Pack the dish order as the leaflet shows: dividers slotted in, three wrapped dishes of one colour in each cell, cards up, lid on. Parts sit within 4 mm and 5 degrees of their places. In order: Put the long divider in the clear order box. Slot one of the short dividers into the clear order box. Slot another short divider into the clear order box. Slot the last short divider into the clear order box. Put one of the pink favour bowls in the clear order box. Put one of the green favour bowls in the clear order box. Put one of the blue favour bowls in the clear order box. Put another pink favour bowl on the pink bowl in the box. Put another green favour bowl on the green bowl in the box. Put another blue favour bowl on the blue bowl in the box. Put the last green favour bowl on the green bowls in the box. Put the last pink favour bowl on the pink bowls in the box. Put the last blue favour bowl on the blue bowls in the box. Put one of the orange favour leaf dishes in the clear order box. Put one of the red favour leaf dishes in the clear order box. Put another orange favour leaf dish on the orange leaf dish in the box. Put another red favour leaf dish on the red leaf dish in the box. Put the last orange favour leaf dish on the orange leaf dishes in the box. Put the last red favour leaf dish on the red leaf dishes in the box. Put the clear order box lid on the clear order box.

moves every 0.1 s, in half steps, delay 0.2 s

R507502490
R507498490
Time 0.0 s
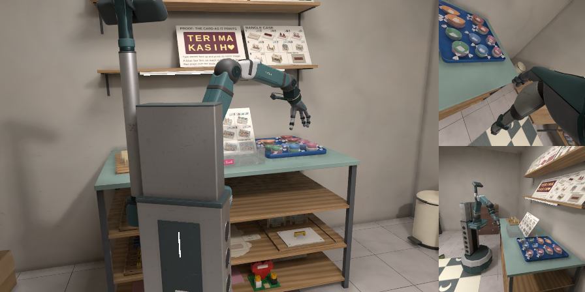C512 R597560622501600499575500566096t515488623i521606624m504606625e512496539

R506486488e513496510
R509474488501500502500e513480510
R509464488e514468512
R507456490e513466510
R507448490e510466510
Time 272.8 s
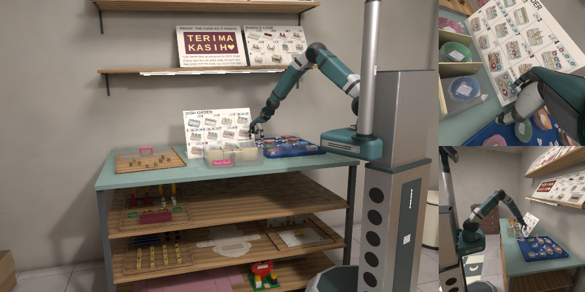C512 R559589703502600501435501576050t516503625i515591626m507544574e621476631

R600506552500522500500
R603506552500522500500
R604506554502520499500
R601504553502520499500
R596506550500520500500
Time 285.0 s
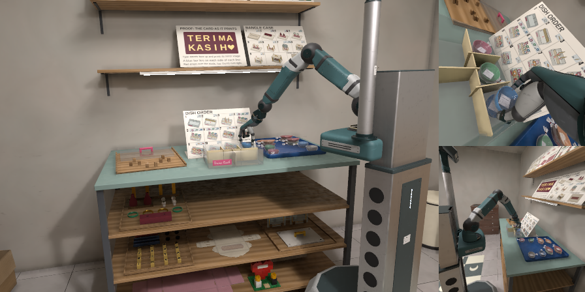C512 R541593685501600498426502567039t515510625i515584625m507544565e614477625

R499522496
R501516494
R499512496
hold
hold
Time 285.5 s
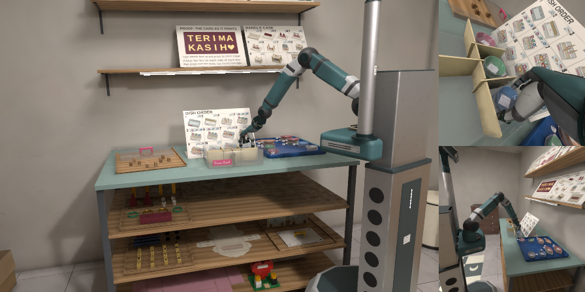C512 R541600685501600498426502567039t515510625i515584625m507544565e611481628

hold
Rt500504500i500496500
Rt500501500i500499500
Rt500498500i500502500
Rt500496500i500504500
hold
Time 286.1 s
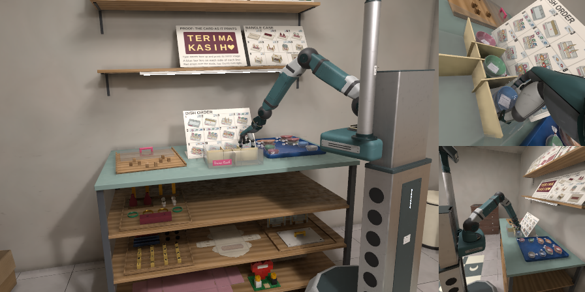C512 R541601685501600498426502567039t515509625i515584625m507544565e611482628

Ri500503500
R498496494m500500504
R498486494m500500506
R500470493m500500506
R498452494m500500505
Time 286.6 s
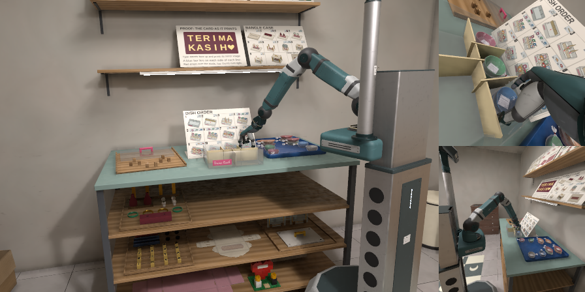C512 R541600685501600498426502567045t515506625i515588625m507543567e611481628

R498446494
R498454494
R499468496m500500501
R499486496
R498496494
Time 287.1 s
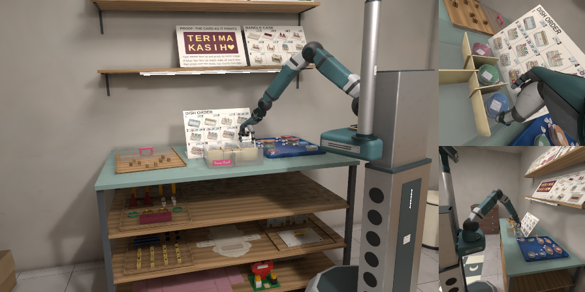C512 R541589685500600498426502567046t515505625i515589625m507543573e615475625

hold
Rt500499500
R506500501500502500500t500497500i500503500
R519502515500506500500
R536502530503508500500
R555502549503512500500
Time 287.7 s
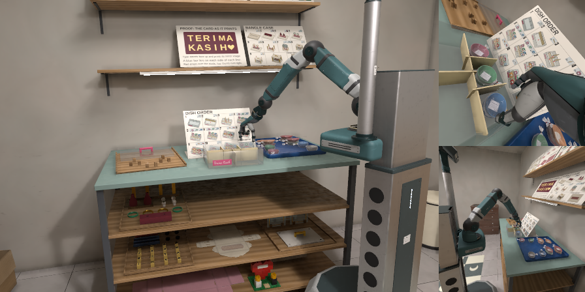C512 R542587686500600498426502568048t515504625i515590625m507543574e616474624

R569504563503516500500
R576506573503518500500
R580508575503518500500
R583510578504518499500
R581512576504518499500
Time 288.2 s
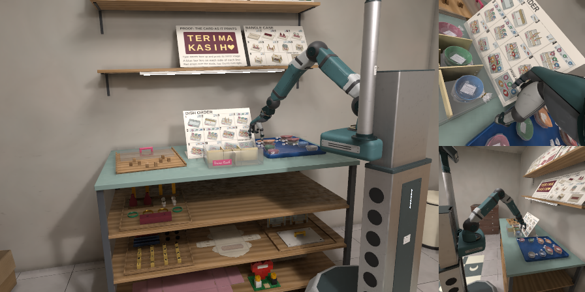C512 R558588702500600500436500577050t515503625i515591625m507543574e621474630

R578514571503516500500
R568514562503514500500
R553510545503510500500
R535506529502506499500
R518502514
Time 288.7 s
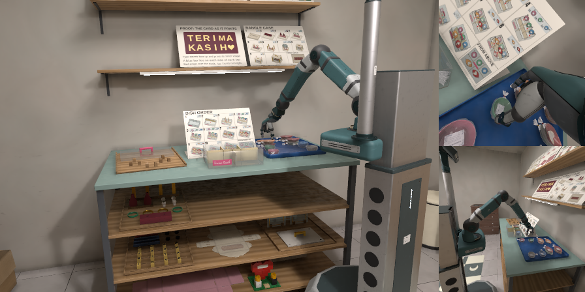C512 R576591721500600502448498586050t515503625i515591625m507543574e628478639

hold
hold
hold
R500500500501500502500
R494502505506500505500
R483504511515500509500
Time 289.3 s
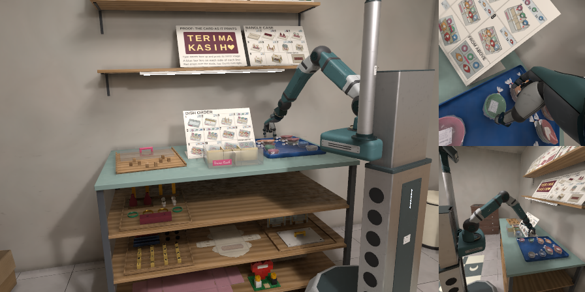C512 R579592724501600502450498586050t515503625i515591625m507543574e630479641

R473504518521500514500
R468506524525500516500
R464506528527498519500
R461508528529498521500
R462516526527498519500
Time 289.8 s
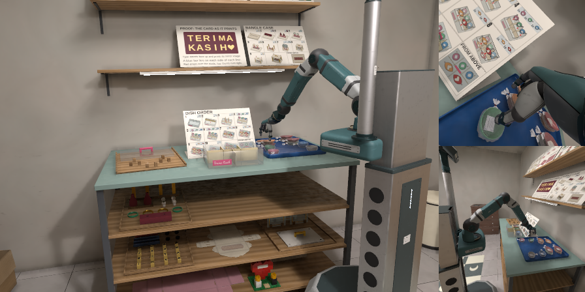C512 R572593730490598518451479584050t515503625i515591625m507543574e628482642

R469526522523500517500
R481540512516500511500
R495546509508500504500
R507536515
R519524521503502498500
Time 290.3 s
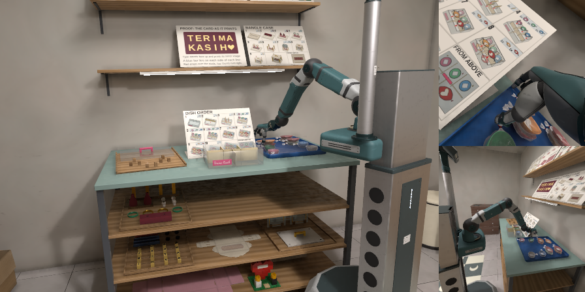C512 R564598736477590536454457578050t515503625i515591625m507543574e623493648

R530510525505502496500
R538502526504504495500
R545500523504504495500
R549500515505504494500
R551500504505502494500
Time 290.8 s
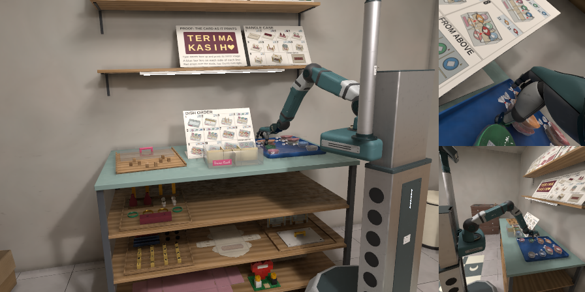C512 R570603744480590540455456578050t515503625i515591625m507543574e624498652

R549500495504502495500
R543502490502502496500
R531500491500502497500
R518500494
hold
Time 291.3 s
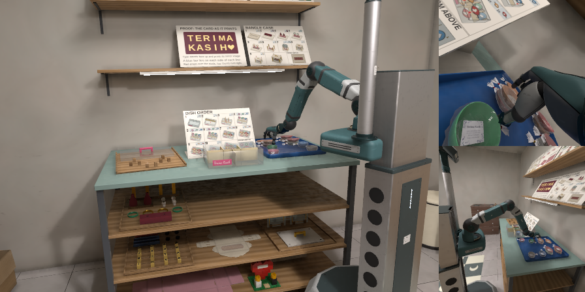C512 R582604744486589543455456577050t515503625i515591625m507543574e628496653

hold
hold
R512500493
R525500483502502499500
R527500479
